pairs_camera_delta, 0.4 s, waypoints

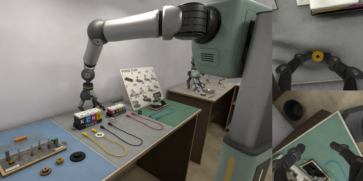R 431 -19 1265, -8 96 27, 34 28 -90, 50, tips 0 -35 145, 23 103 129, 0 33 147, -23 101 131. L -294 132 1000, -8 96 26, -78 11 -62, 20, tips 0 20 144, 23 -98 132, 0 -18 146, -23 -99 132. Base. Camera 427, 7 -96 -26

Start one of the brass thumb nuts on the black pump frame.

R: position x=+0 y=+0 z=+0 rotation rx=+0.0 ry=+0.0 rz=+0.1 grip=+1 thumb thumb_x=+0 thumb_y=+0 thumb_z=+0 index index_x=+0 index_y=+0 index_z=+0 middle middle_x=+0 middle_y=-1 middle_z=+0 ring ring_x=+0 ring_y=+1 ring_z=-1 | L: position x=+0 y=-2 z=-1 rotation rx=+0.2 ry=+0.3 rz=-0.2 grip=-14 thumb thumb_x=+0 thumb_y=-7 thumb_z=-2 index index_x=+0 index_y=+10 index_z=+7 middle middle_x=+0 middle_y=+8 middle_z=-3 ring ring_x=+0 ring_y=+10 ring_z=+7 | base forward=+0 left=+0 turn_left=+0.0
